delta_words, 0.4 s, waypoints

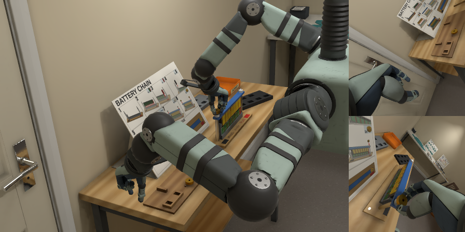R 111 682 1441, -1 100 0, 68 1 74, 18, tips 13 23 104, 19 56 105, 4 53 104, -8 36 47. L -140 629 879, 0 100 0, 64 0 -77, 16, tips 13 -19 105, 13 -60 105, 5 -36 62, -9 -34 55. Base. Camera 1623, -3 43 90, 100 7 0

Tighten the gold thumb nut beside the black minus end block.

R left 2 down 2 away 2 cw 31 close 15t505515496i499491498m500494498r500500500 L left 1 away 1 open 1t500500500i500501500m500500500r500500499 B500500500
